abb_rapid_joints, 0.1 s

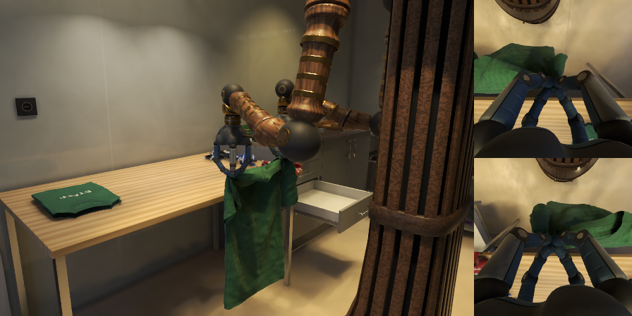R joints -16 -4 -3 117 0 -114 -27, 468 -108 1008, 0 0 -100, 70 72 0, 12, tips 0 -16 174, 11 0 172, -1 15 173, -13 0 172. L joints -74 -16 58 119 14 -109 -22, 464 208 993, 0 0 -100, -71 70 0, 7, tips 0 14 174, 12 1 173, 0 -13 173, -13 0 173. Torso joints 635. Base. Camera -372 1056 1319, 68 -70 -22, -72 -69 0
T_ROB_R: MoveAbsJ [-15.7,-3.7,-3.2,117.4,-0.2,-113.5,-27.0], vmax, fine, tool0;
T_ROB_R: g_MoveTo 11.6;
T_ROB_R: Set_thumb [0.0,-16.1,174.0];
T_ROB_R: Set_index [11.5,-0.5,171.9];
T_ROB_R: Set_middle [-0.7,15.1,172.7];
T_ROB_R: Set_ring [-12.9,-0.1,171.8];
T_ROB_L: MoveAbsJ [-74.5,-16.5,57.7,119.0,14.3,-109.3,-21.8], vmax, fine, tool0;
T_ROB_L: g_MoveTo 6.9;
T_ROB_L: Set_thumb [0.0,13.6,173.9];
T_ROB_L: Set_index [11.7,1.4,172.7];
T_ROB_L: Set_middle [0.3,-13.0,173.1];
T_ROB_L: Set_ring [-13.4,-0.1,173.1];
Set_torso [634.8];
Set_base [0.0,0.0,0.0];

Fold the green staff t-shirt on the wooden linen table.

T_ROB_R: MoveAbsJ [-15.2,-3.6,-3.6,117.9,-0.3,-114.1,-27.0], vmax, fine, tool0;
T_ROB_R: g_MoveTo 0.0;
T_ROB_R: Set_thumb [0.0,4.4,159.8];
T_ROB_R: Set_index [-16.8,-0.4,150.1];
T_ROB_R: Set_middle [0.0,-14.2,150.7];
T_ROB_R: Set_ring [14.9,0.0,150.5];
T_ROB_L: MoveAbsJ [-74.7,-16.3,58.1,119.4,14.3,-109.9,-21.8], vmax, fine, tool0;
T_ROB_L: g_MoveTo 0.0;
T_ROB_L: Set_thumb [0.0,-7.1,158.9];
T_ROB_L: Set_index [-18.4,0.2,147.9];
T_ROB_L: Set_middle [0.2,18.4,148.3];
T_ROB_L: Set_ring [18.3,0.0,148.3];
Set_torso [609.8];
